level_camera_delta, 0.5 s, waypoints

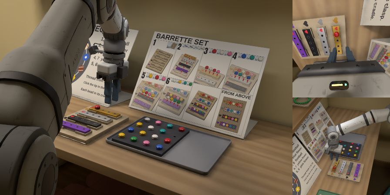R -86 349 1032, -1 100 0, 49 1 87, 29. Camera 419, 2 31 95, 100 -8 0

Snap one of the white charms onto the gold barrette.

R612514470500499500501
